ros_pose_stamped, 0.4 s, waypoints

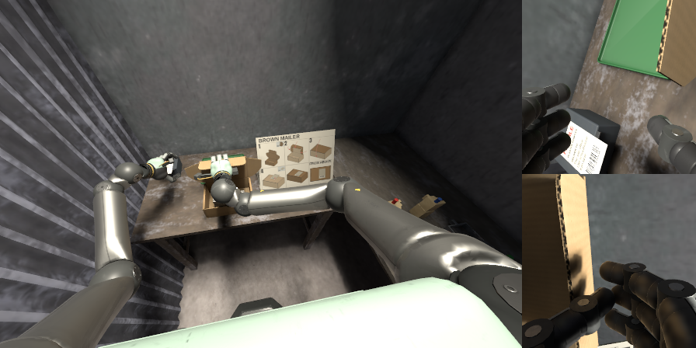R 676 67 279, 93 8 -35, 34 3 94, 0, tips 0 -4 142, 23 2 146, 0 9 148, -23 2 146. L 759 297 196, 70 -30 -65, -71 -25 -66, 63, tips 0 41 144, 23 -39 147, 0 -40 146, -23 -39 146. Base. Camera 133 -11 794, 65 -11 -75, -17 -99 0
right_pose: {position: {x: 0.6762, y: 0.0674, z: 0.2785}, orientation: {x: 0.553, y: 0.606, z: 0.421, w: 0.386}}
right_gripper: {position: 0.0000}
right_thumb: {thumb_x: 0.0000, thumb_y: -0.0044, thumb_z: 0.1418}
right_index: {index_x: 0.0230, index_y: 0.0022, index_z: 0.1457}
right_middle: {middle_x: 0.0000, middle_y: 0.0088, middle_z: 0.1482}
right_ring: {ring_x: -0.0230, ring_y: 0.0022, ring_z: 0.1457}
left_pose: {position: {x: 0.7595, y: 0.2965, z: 0.1961}, orientation: {x: -0.680, y: 0.600, z: -0.400, w: 0.132}}
left_gripper: {position: 0.0633}
left_thumb: {thumb_x: 0.0000, thumb_y: 0.0414, thumb_z: 0.1444}
left_index: {index_x: 0.0230, index_y: -0.0395, index_z: 0.1465}
left_middle: {middle_x: 0.0000, middle_y: -0.0396, middle_z: 0.1463}
left_ring: {ring_x: -0.0230, ring_y: -0.0394, ring_z: 0.1463}
base: {forward: 0.0000, left: 0.0000, turn_left: 0.000}

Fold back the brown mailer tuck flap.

right_pose: {position: {x: 0.6769, y: 0.0645, z: 0.2379}, orientation: {x: 0.551, y: 0.604, z: 0.424, w: 0.391}}
right_thumb: {thumb_x: 0.0000, thumb_y: -0.0075, thumb_z: 0.1430}
right_index: {index_x: 0.0230, index_y: 0.0023, index_z: 0.1456}
right_middle: {middle_x: 0.0000, middle_y: 0.0042, middle_z: 0.1463}
right_ring: {ring_x: -0.0230, ring_y: 0.0023, ring_z: 0.1456}
left_pose: {position: {x: 0.7591, y: 0.2969, z: 0.1967}, orientation: {x: -0.680, y: 0.600, z: -0.400, w: 0.132}}
left_gripper: {position: 0.0638}
left_thumb: {thumb_x: 0.0000, thumb_y: 0.0417, thumb_z: 0.1445}
left_index: {index_x: 0.0230, index_y: -0.0401, index_z: 0.1465}
left_middle: {middle_x: 0.0000, middle_y: -0.0397, middle_z: 0.1463}
left_ring: {ring_x: -0.0230, ring_y: -0.0387, ring_z: 0.1463}
base: {forward: 0.0005, left: 0.0001, turn_left: 0.000}
